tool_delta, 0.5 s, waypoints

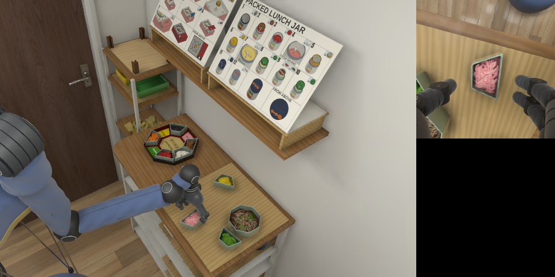R -11 1279 880, 6 100 4, -72 2 69, 95, tips 0 -60 177, 15 58 178, -15 58 178. Base. Camera 1369, 3 69 72, 100 -4 0

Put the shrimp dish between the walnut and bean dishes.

R502498515500504501482t500513500i500488500m500488500 B500500500
